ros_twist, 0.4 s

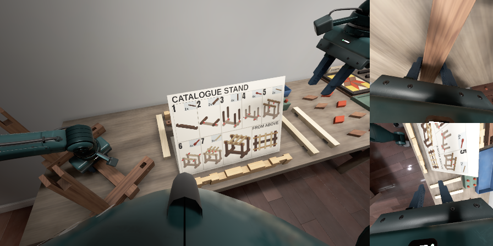R 441 -349 1126, 0 1 -100, 98 18 0, 35. L 379 323 821, 15 21 -97, -82 57 0, 45. Base. Head 0 48. Camera 108 0 1350, 67 0 -74, 0 -100 0

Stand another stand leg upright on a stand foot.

right_twist: {linear: {x: 0.000, y: 0.000, z: 0.000}, angular: {x: 0.00, y: 0.00, z: 0.00}}
right_gripper: {position: 0.035}
left_twist: {linear: {x: -0.001, y: -0.001, z: 0.009}, angular: {x: 0.00, y: 0.01, z: 0.01}}
left_gripper: {position: 0.051}
cmd_vel: {linear: {x: 0.000, y: 0.000}, angular: {z: 0.000}}
head: {pan: 0.00, tilt: 0.00}
